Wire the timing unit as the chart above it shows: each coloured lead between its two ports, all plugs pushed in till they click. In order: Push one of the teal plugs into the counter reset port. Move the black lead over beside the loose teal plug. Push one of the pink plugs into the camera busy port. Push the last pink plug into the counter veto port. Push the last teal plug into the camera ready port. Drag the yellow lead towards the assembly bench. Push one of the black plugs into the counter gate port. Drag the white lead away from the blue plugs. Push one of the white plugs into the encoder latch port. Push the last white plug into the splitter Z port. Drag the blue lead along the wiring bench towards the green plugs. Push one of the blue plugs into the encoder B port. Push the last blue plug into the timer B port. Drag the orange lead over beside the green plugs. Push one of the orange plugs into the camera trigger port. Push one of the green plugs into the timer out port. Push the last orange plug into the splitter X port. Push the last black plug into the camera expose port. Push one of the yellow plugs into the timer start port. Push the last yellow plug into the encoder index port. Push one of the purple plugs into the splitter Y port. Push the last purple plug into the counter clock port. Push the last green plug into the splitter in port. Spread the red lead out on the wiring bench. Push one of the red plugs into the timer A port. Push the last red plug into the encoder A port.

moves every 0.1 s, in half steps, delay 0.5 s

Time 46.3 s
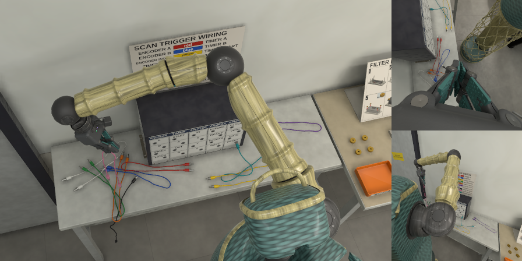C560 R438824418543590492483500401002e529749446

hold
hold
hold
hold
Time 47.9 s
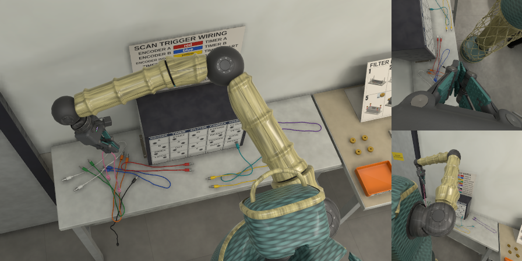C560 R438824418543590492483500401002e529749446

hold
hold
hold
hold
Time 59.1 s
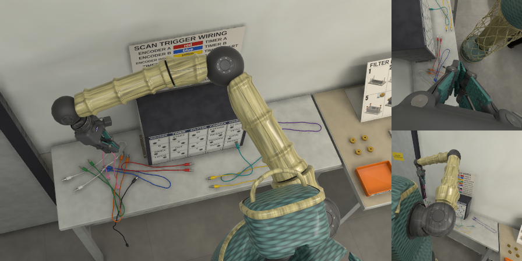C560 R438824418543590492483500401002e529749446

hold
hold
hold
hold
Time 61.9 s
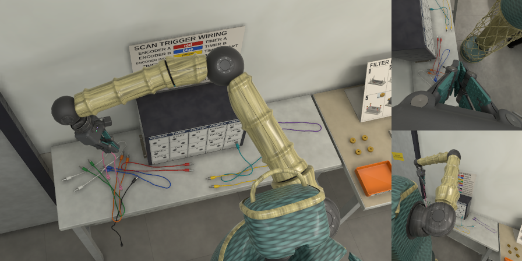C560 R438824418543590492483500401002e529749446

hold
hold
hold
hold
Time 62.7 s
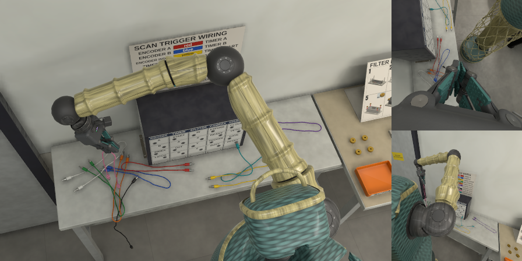C560 R438824418543590492483500401002e529749446

hold
hold
hold
hold
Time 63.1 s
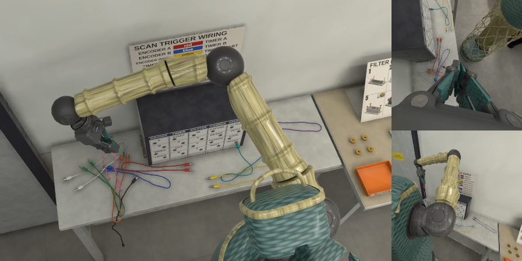C560 R438824418543590492483500401002e529749446

hold
hold
hold
hold
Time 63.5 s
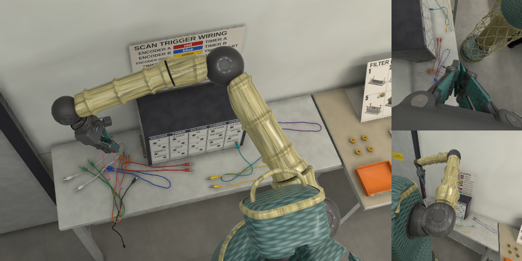C560 R438824418543590492483500401002e529749446

hold
Re499484489
Re496462472
Re494446458
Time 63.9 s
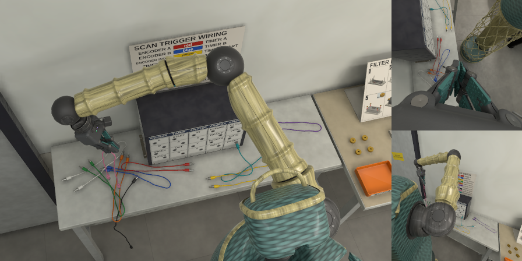C560 R438824418543590492483500401002e529749446

Re492444451
Re493446448
Re491450447
Re488452444
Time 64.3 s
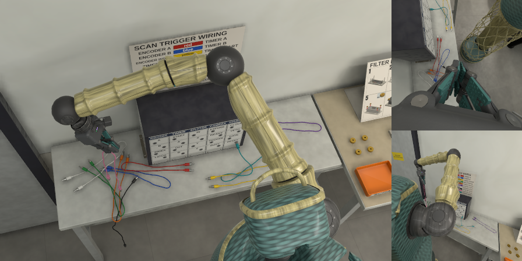C560 R438824418544590492483500401002e528745443

Re486454442
R501498498e485458439
Re484460437
Re482466436
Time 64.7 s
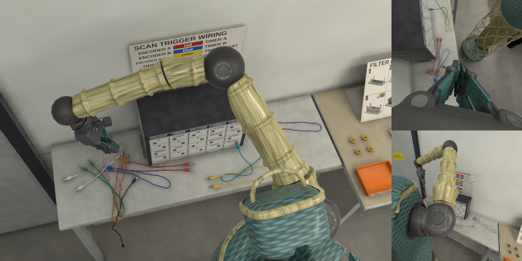C560 R438824418543590492483500401002e526734432

Re480470435
Re479472433
Re477476430
R522498505502502501500
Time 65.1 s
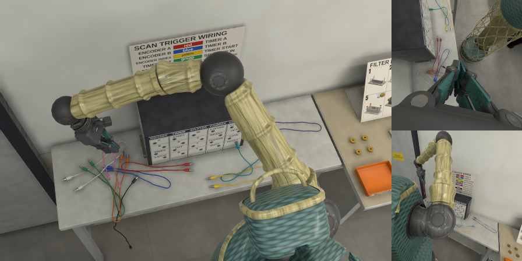C560 R438824418543590492483500401002e523724419

R562498515502508501500
R596498527500512500500
R608498529498512499500
R604498528498512499500
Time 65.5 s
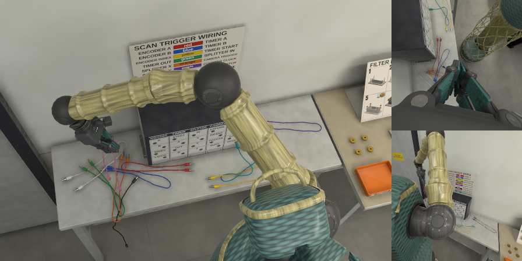C560 R438824418543590492483500401002e520719408

R599498524501512498500e577466521
R599498524501512498500
R603498527501512498500
R604496528500512500500
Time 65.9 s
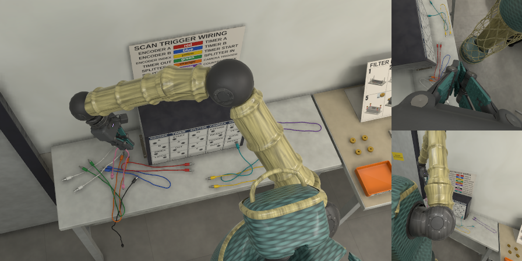C560 R456824423542590489475500403002e531710406

R601496525500512500500
R599498524501512498500
R601498527501512498500
R603498527501512498500e582484512
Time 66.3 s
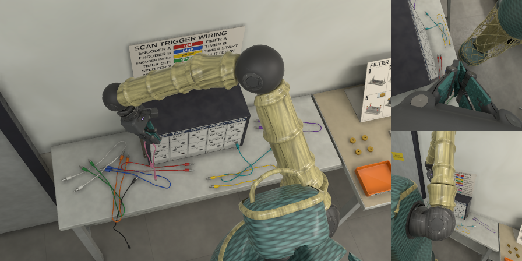C560 R476824428541590486468500405002e544704409

R604498528501512498500e583488511
R603498527501512498500
R601498527501512498500
R601498527501512498500
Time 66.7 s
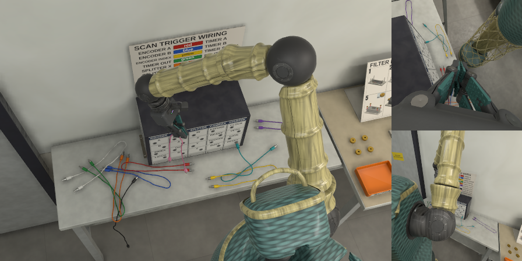C560 R499824433540590482459500409002e562698411

R601498527501512498500
R603498527501512498500e578496497
R603498527501512498500e576498492
R603498527501512498500e557492478
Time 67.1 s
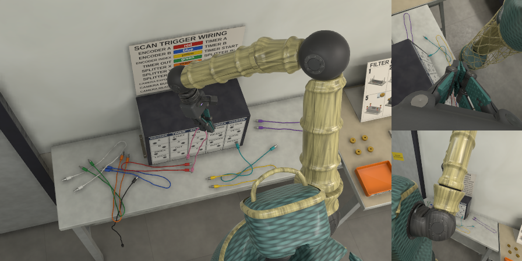C560 R525824440537590478449500414002e585694412

R601500527501512498500e551492476
R599502526501512498500e528488469
R601506527501512498500e468474446
R602508529501512498500e441472446
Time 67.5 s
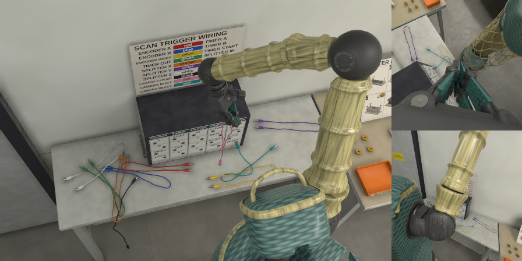C560 R548824446535590474441499420002e603693411

R599510526503512497500e447482467
R601512527503510497500e441490480
R604516530501510498500e427496492
R602516529501512498500e425504506
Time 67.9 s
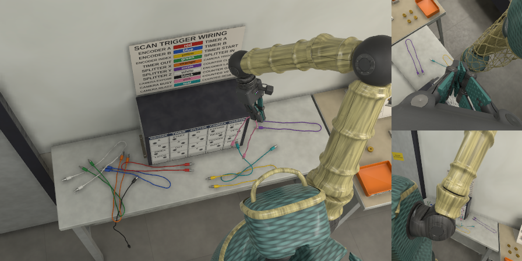C560 R567825451532590470434498425002e611692407

R600514528501512496500e425510519
R600512528501512496500e426518532
R602512529501512498500e437524543
R604510530502510499500e477524547
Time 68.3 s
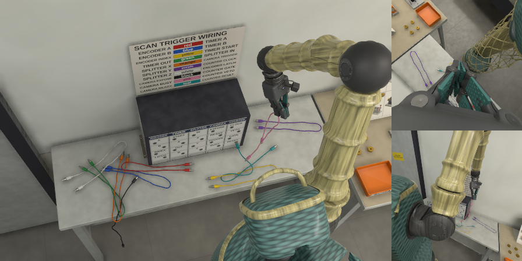C560 R593829458528590467426499432002e597688399

R604510530502510499500e504522549
R604508528501512496500e505526552
R603504527501512496500e522526551
R578510524501508498500
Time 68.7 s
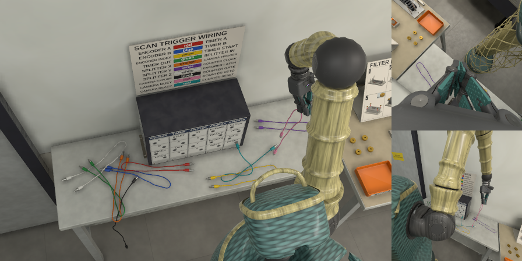C560 R613832463526590464420499439001e586690403

R540530514501504498500
R498556508
R463576512
R444590512
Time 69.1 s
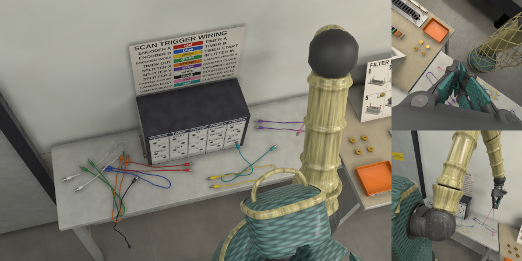C560 R639834470522590462414499448001e588696416

R435596507
R430598497
R429596487
R429594478
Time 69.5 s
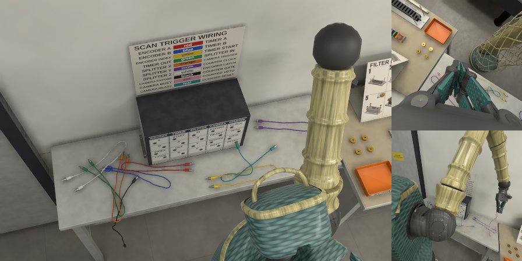C560 R640846473521590462413499450001e590703427

R428594474
R428594474
R428594476
R428594474
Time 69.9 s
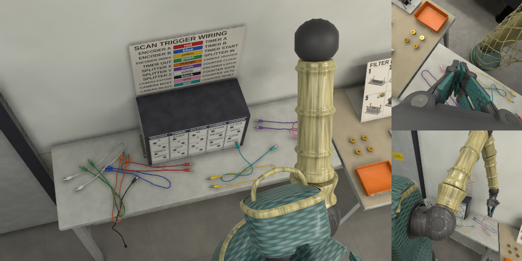C560 R628865473523589461414500450001e584711437

R431596473
R437596474
R448598478
R467590484
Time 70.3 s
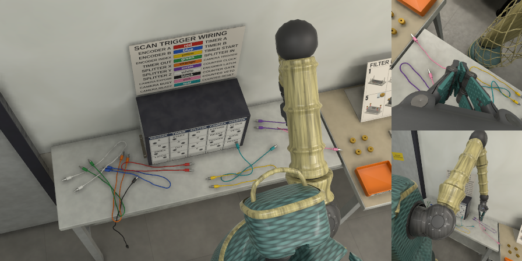C560 R610889467523590462414500450001e573727450

R489570495
R501544498501500502517
R502518499
R500502500502500501500
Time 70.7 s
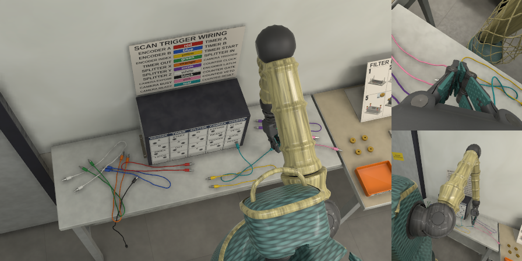C560 R597908462523589462414501450001e565739458

hold
R500494500
R500486500
R500474500
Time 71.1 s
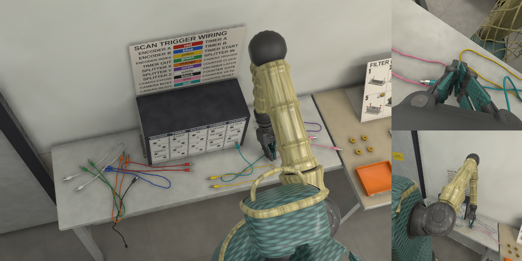C560 R595922461522590462414500450018e563753465

R500456500
R499448498500500500507e494456473
R499452498e494460473
R500466500e498472480
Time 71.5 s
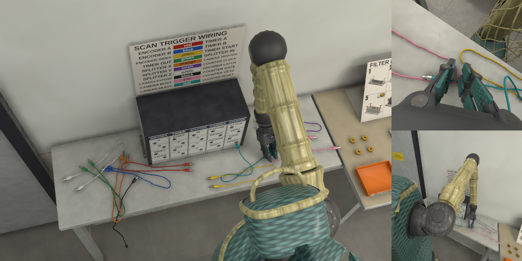C560 R595921461522590462414500450019e563753465

R500486500e499488491
Re498498499
hold
hold
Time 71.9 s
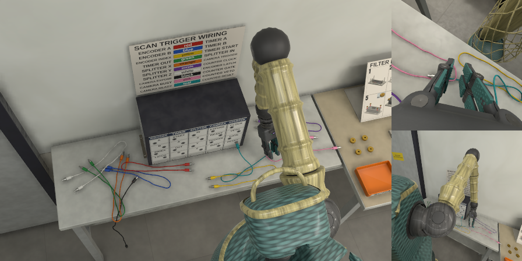C560 R595911461522590463414500450026e563743459

R499498498
hold
hold
hold
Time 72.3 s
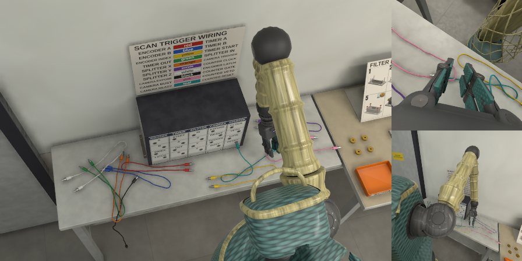C560 R595909461522590462414500450026e562741458

hold
hold
hold
R498498499
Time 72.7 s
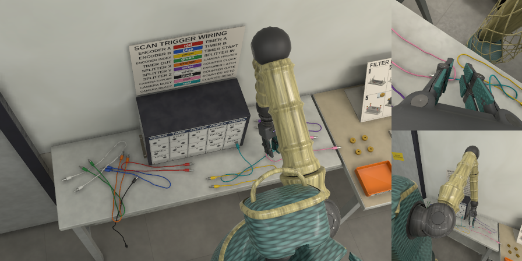C560 R595909461522590462414500450026e562741458

hold
hold
R500500500
hold
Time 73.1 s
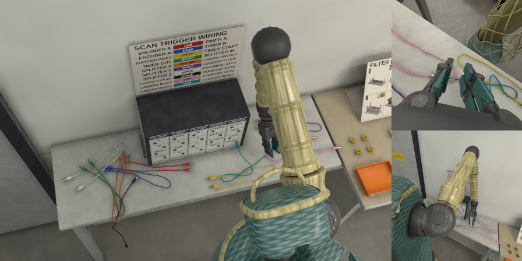C560 R595909461522590462414500450026e562741458

hold
hold
hold
hold
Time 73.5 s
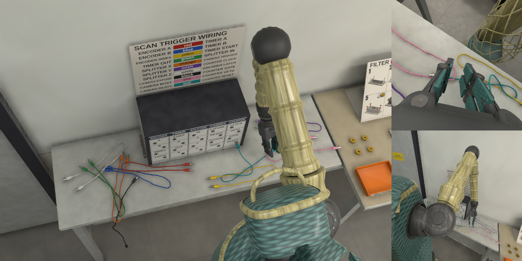C560 R595909461522590462414500450026e562741458

hold
hold
hold
hold
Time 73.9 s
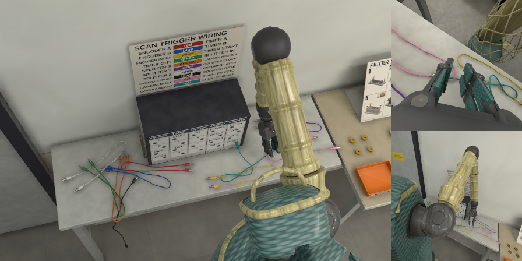C560 R595909461522590462414500450026e562741458

hold
hold
hold
hold
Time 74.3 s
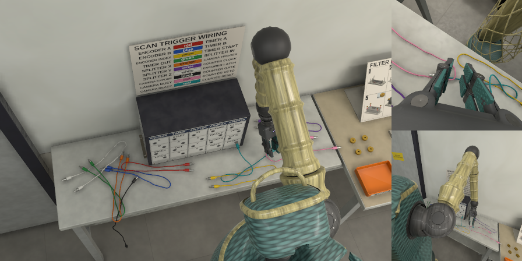C560 R595909461522590462414500450026e562741458

hold
hold
hold
hold
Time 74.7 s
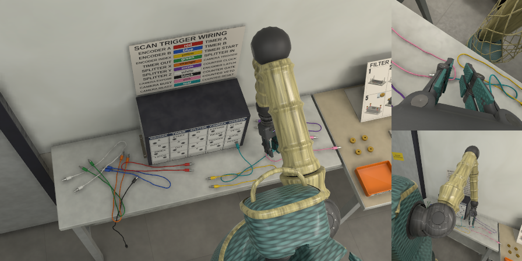C560 R595909461522590462414500450026e562741458

hold
hold
hold
hold
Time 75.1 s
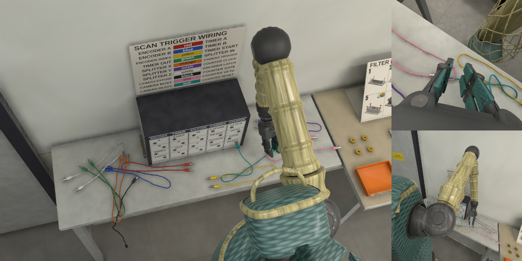C560 R595909461522590462414500450026e562741458

hold
hold
hold
hold
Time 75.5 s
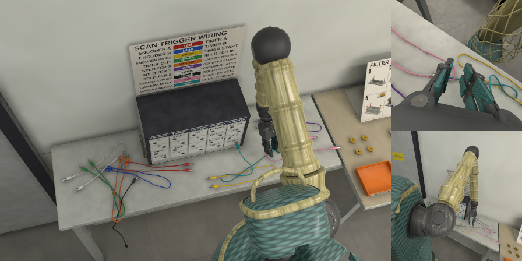C560 R595909461522590462414500450026e562741458

hold
hold
hold
hold
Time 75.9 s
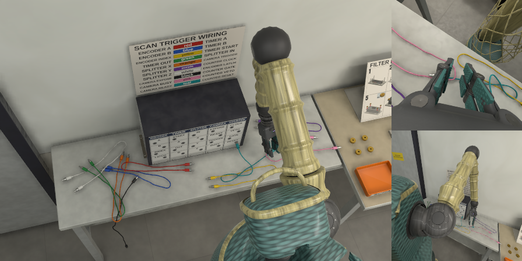C560 R595909461522590462414500450026e562741458

hold
hold
hold
hold
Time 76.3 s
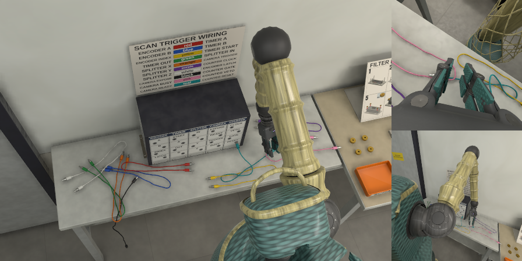C560 R595909461522590462414500450026e562741458

hold
hold
hold
hold
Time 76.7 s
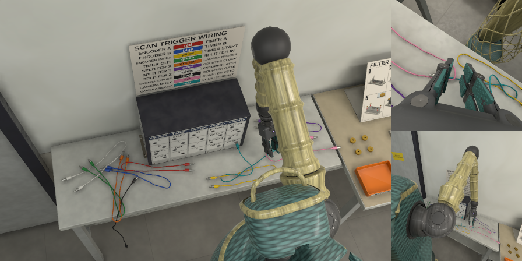C560 R595909461522590462414500450026e562741458

hold
R501496498
R502476499
R506454500
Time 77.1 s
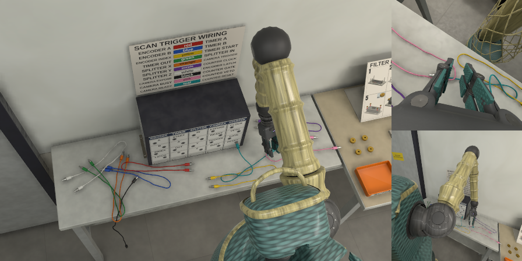C560 R595909461522590462414500450026e562741458

R527440502502508501500
R548438506504520501509
R565458507508542502500
R570482509513560504500
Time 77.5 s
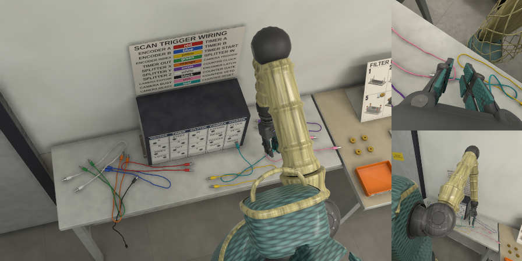C560 R595908461522590462414500450026e562741458

R570496511516566503500
R566500510515566500500
R565502507515566498500
R564502509516568496500
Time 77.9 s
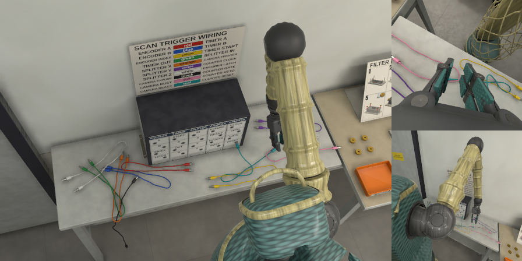C560 R604895462514592463406500466026e575728452

R566504510516568495500
R568506510515566492500
R566506510514566490500
R566506510512566489500
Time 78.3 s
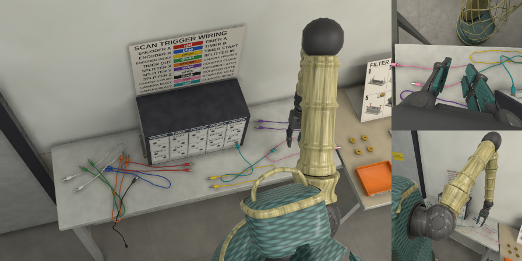C560 R618895464497595469400500510035e594726452

R566508510510566486500
R569510508510566486500
R569514508509566484500
R570522511505564485500
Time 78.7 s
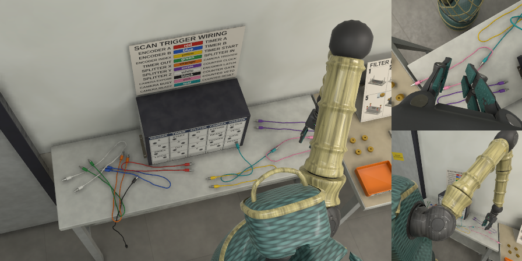C560 R635896467489598486423500564035e616725449

R564544509504546489500
R555566506502524492500
R536566505501510496500
R514554502
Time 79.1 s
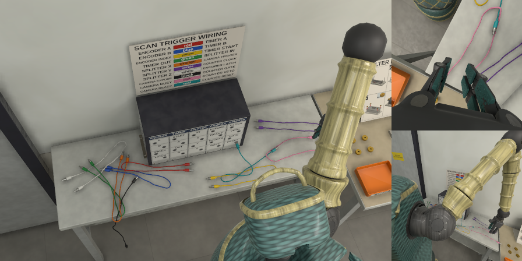C560 R651899469495600498465500594035e624727449

R499530498
R495506496
hold
hold
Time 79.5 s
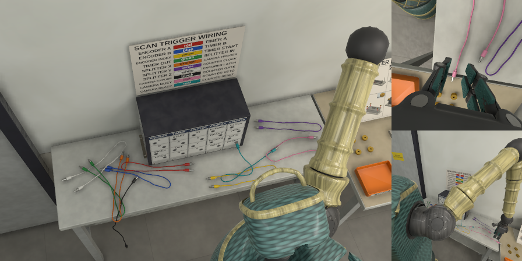C560 R663911471500600500488500599035e633738455

R492496493
hold
hold
hold
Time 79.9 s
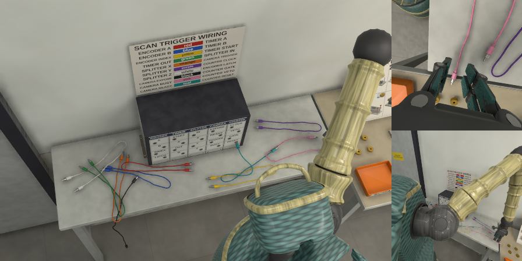C560 R664916472500600500488500599035e636740455

hold
R502504501
hold
hold
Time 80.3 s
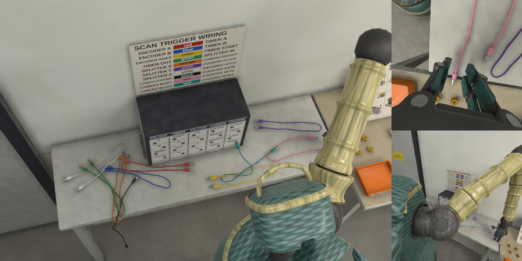C560 R662915471500600500488500599035e636739454

hold
R508522507500498500490
R508536509501496498500
R503538503
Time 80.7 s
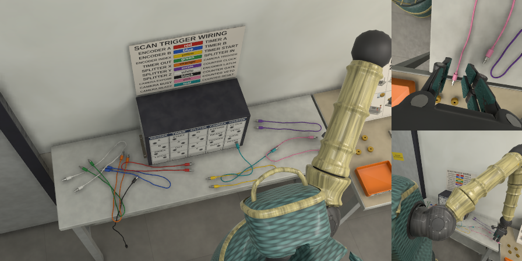C560 R662915470501600500488500599035e636740455

R498532499
R499524498
R498516499
R499510498
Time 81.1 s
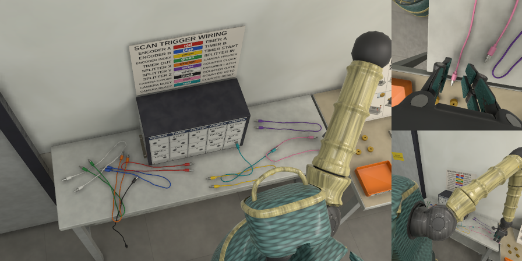C560 R664920472501600500486500599025e638745457

R499506498501500498476
hold
hold
hold
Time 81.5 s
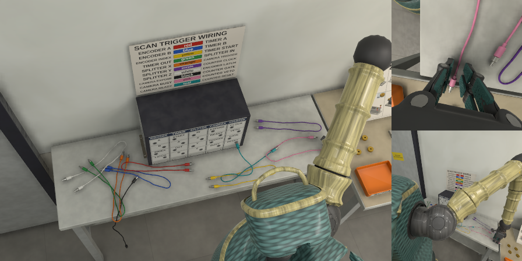C560 R664926472501600500486500599025e642750459

R501504498
R501496498
R501486498
R499466498
